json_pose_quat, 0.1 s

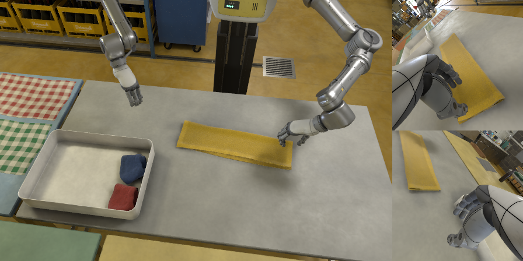R 584 -404 166, 0 0 -100, 77 64 0, 44, tips 14 20 134, 24 81 136, 6 81 135, -12 81 131. L 667 264 106, 0 0 -100, 9 100 0, 44, tips 14 -21 134, 24 -81 136, 7 -81 135, -11 -81 132. Base. Camera 1423 -20 1065, -61 -9 -79, -15 99 1
{"right": {"position": [0.584, -0.404, 0.166], "rotation": [0.000, -0.424, -0.906, 0.000], "gripper": 0.044, "thumb": [0.014, 0.020, 0.134], "index": [0.024, 0.081, 0.136], "middle": [0.006, 0.081, 0.135], "ring": [-0.012, 0.081, 0.131]}, "left": {"position": [0.667, 0.264, 0.106], "rotation": [0.000, 0.043, 0.999, -0.002], "gripper": 0.044, "thumb": [0.014, -0.021, 0.134], "index": [0.024, -0.081, 0.136], "middle": [0.007, -0.081, 0.135], "ring": [-0.011, -0.081, 0.132]}, "base": [0.000, 0.000, 0.000]}

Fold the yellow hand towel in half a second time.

{"right": {"rotation": [0.001, -0.424, -0.906, 0.001], "thumb": [0.014, 0.021, 0.134]}, "left": {"position": [0.666, 0.266, 0.092], "rotation": [-0.001, 0.043, 0.999, -0.019], "thumb": [0.013, -0.020, 0.134], "index": [0.024, -0.081, 0.135]}}
